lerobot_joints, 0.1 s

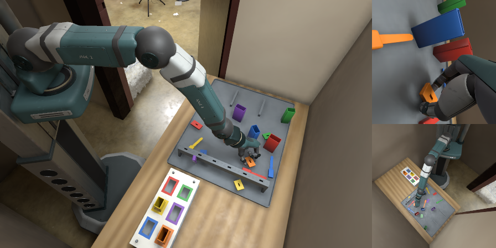R joints 17 77 75 -16 -39, 706 -209 19, 10 -43 -90, 98 22 1, 14, tips 15 27 124, 15 67 125, 7 44 71. Torso joints 780. Base. Camera 389 -562 828, 9 58 -81, 99 -15 0
{"j1.pos": 17.1, "j2.pos": 76.6, "j3.pos": 74.9, "j4.pos": -16.0, "j5.pos": -38.6, "grip.pos": 14, "thumb_x.pos": 15.1, "thumb_y.pos": 26.5, "thumb_z.pos": 124.4, "index_x.pos": 14.9, "index_y.pos": 66.7, "index_z.pos": 125.2, "middle_x.pos": 6.8, "middle_y.pos": 43.7, "middle_z.pos": 70.9, "t1.pos": 780.0, "forward.pos": 0.0, "left.pos": 0.0, "turn_left.pos": 0.0}

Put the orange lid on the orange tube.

{"j1.pos": 16.9, "j2.pos": 75.5, "j3.pos": 78.0, "j4.pos": -20.7, "j5.pos": -45.3, "grip.pos": 11, "thumb_x.pos": 15.3, "thumb_y.pos": 29.0, "thumb_z.pos": 123.7, "index_x.pos": 15.2, "index_y.pos": 64.3, "index_z.pos": 124.8, "middle_x.pos": 6.7, "middle_y.pos": 43.6, "middle_z.pos": 71.3, "t1.pos": 780.1, "forward.pos": 0.0, "left.pos": 0.0, "turn_left.pos": 0.0}
